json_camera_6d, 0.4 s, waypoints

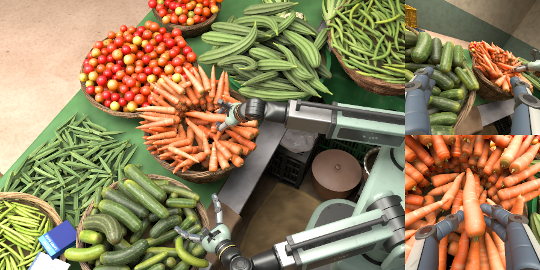R 67 -60 1780, -42 10 90, 43 -85 29, 24, tips 0 -21 145, 12 20 147, -12 20 146. L -15 245 1489, -50 -51 70, 72 -69 2, 126, tips 0 75 145, 12 -74 147, -12 -74 147. Camera 1728, -4 -56 -83
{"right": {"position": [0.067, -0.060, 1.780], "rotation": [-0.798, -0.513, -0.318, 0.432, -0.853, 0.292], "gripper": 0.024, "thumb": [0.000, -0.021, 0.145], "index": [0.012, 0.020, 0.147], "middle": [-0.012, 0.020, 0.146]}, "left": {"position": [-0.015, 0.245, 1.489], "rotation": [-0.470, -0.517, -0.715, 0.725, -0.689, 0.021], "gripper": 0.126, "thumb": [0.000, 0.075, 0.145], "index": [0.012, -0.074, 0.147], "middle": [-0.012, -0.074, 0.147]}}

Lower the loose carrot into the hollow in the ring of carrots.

{"right": {"position": [0.067, -0.052, 1.792], "rotation": [-0.799, -0.511, -0.317, 0.430, -0.854, 0.293], "gripper": 0.009, "thumb": [0.000, 0.003, 0.135], "index": [0.012, 0.002, 0.140], "middle": [-0.012, 0.001, 0.140]}, "left": {"position": [-0.015, 0.245, 1.489], "rotation": [-0.471, -0.517, -0.715, 0.725, -0.689, 0.021], "gripper": 0.126, "thumb": [0.000, 0.075, 0.145], "index": [0.012, -0.074, 0.147], "middle": [-0.012, -0.074, 0.147]}}
